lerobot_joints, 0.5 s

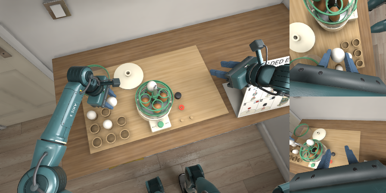R joints 114 62 -98 119 -102 60 42, 518 -198 1158, 67 26 -70, 37 -93 0, 44. L joints 99 35 -100 64 -65 88 -87, 559 214 1027, -13 -24 -96, -90 43 1, 42. Torso joints 422. Base. Camera 293 134 1682, 35 -8 -93, -28 -96 -2
{"right_j1.pos": 114.4, "right_j2.pos": 61.6, "right_j3.pos": -97.8, "right_j4.pos": 118.6, "right_j5.pos": -102.1, "right_j6.pos": 59.9, "right_j7.pos": 42.0, "right_grip.pos": 40, "left_j1.pos": 98.6, "left_j2.pos": 35.0, "left_j3.pos": -100.4, "left_j4.pos": 64.3, "left_j5.pos": -65.4, "left_j6.pos": 88.3, "left_j7.pos": -87.4, "left_grip.pos": 38, "t1.pos": 422.0, "forward.pos": 0.0, "left.pos": 0.0, "turn_left.pos": 0.0}

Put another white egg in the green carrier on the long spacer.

{"right_j1.pos": 114.4, "right_j2.pos": 61.6, "right_j3.pos": -97.8, "right_j4.pos": 118.6, "right_j5.pos": -102.2, "right_j6.pos": 59.9, "right_j7.pos": 42.0, "right_grip.pos": 40, "left_j1.pos": 102.5, "left_j2.pos": 29.5, "left_j3.pos": -98.9, "left_j4.pos": 73.7, "left_j5.pos": -64.1, "left_j6.pos": 81.9, "left_j7.pos": -53.7, "left_grip.pos": 34, "t1.pos": 422.0, "forward.pos": 0.0, "left.pos": 0.0, "turn_left.pos": 0.0}
